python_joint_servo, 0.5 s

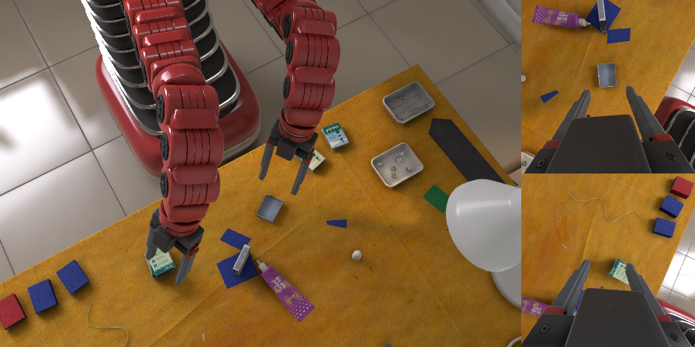R joints -32 27 23 7 -14 -32 54, 726 -302 118, 14 -39 -91, -94 -34 0, 60. L joints -25 17 16 20 42 -37 -30, 673 -30 67, 21 -33 -92, -84 -55 0, 60. Torso joints 574. Camera 1007 -290 1114, -32 21 -92, 51 86 2
right.servo_j([-0.555, 0.470, 0.399, 0.117, -0.242, -0.562, 0.943])
right.gripper.move(0.060)
left.servo_j([-0.442, 0.290, 0.271, 0.352, 0.730, -0.652, -0.518])
left.gripper.move(0.060)
torso.move(0.574)

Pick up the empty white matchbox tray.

right.servo_j([-0.555, 0.475, 0.398, 0.115, -0.252, -0.562, 0.940])
left.servo_j([-0.456, 0.291, 0.280, 0.349, 0.736, -0.649, -0.520])
torso.move(0.560)
